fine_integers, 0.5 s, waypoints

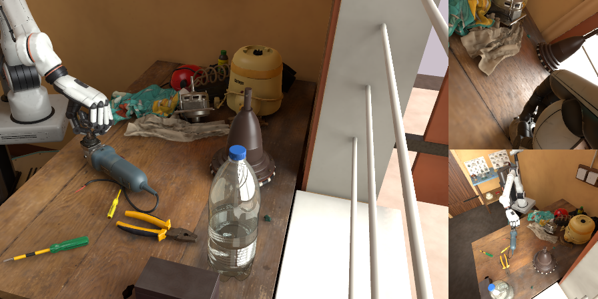R 373 -488 824, -5 -27 -96, 99 -13 -1, 0, tips 24 56 154, 26 77 157, 9 62 103, -14 57 91, -30 56 83. Base. Camera 589 -1586 1511, 14 81 -56, 99 -15 3
37335,-48842,82442,22113,19509,-3225,0,2405,5556,15422,2618,7691,15666,870,6185,10284,-1388,5740,9131,-2994,5596,8291,0,0,0

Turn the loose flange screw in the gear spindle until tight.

37274,-48732,82582,26024,14621,-3886,0,2491,6053,15212,2657,7182,15370,879,6175,9417,-1374,5842,8329,-2967,5784,7605,8,-16,0
